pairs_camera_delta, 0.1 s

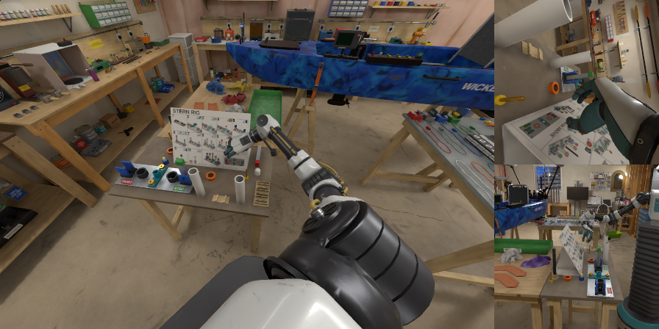R -67 -54 794, -45 26 86, -79 34 -52, 38, tips 15 20 124, 23 73 125, 7 73 125, -10 40 66, -21 40 59. Base. Head -41 47. Camera 1546, 0 -68 -73

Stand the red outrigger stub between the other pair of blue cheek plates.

position x=+65 y=+4 z=+21 rotation rx=-2.5 ry=+11.4 rz=+7.2 grip=-1 thumb thumb_x=+0 thumb_y=+1 thumb_z=+0 index index_x=+0 index_y=+0 index_z=+0 middle middle_x=+0 middle_y=+0 middle_z=+0 ring ring_x=+0 ring_y=+0 ring_z=+0 little little_x=+0 little_y=+0 little_z=+0 | base forward=+0 left=+0 turn_left=+0.0 | head pan=+0.2 tilt=+0.0
